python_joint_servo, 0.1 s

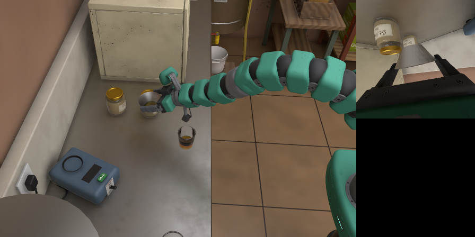R joints 38 17 -13 22 -13 -8 27, 768 -341 153, 82 -31 -48, 36 93 0, 95. Torso joints 331. Camera 622 628 1075, 3 -69 -72, -100 -6 2
arm.servo_j([0.661, 0.292, -0.218, 0.386, -0.221, -0.137, 0.471])
arm.gripper.move(0.095)
torso.move(0.331)

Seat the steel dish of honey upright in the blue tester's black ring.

arm.servo_j([0.628, 0.310, -0.235, 0.358, -0.208, -0.120, 0.466])
arm.gripper.move(0.085)
